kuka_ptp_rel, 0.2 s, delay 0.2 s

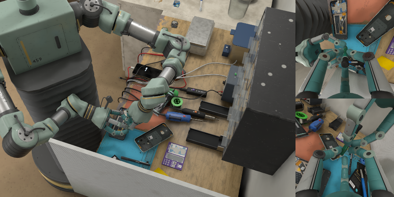R joints 74 1 -126 117 8 -88 -136, 407 180 123, 63 69 -34, 74 -67 0, 21, tips 0 -18 147, 16 10 147, -17 10 146. L joints 65 47 -66 108 134 -117 -11, 418 198 157, -23 -25 -94, 28 91 -31, 7, tips 0 14 146, 10 -5 147, -8 -3 146. Torso joints 377. Base. Camera 1015 -79 1259, -50 29 -82, 48 87 1

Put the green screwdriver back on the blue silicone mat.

R: GRIP(12.2)
R: SET_thumb({thumb_x 0.0, thumb_y -2.2, thumb_z 0.1})
R: SET_index({index_x 0.0, index_y -0.4, index_z 0.3})
R: SET_middle({middle_x 2.1, middle_y -1.1, middle_z 0.1})
L: GRIP(17.5)
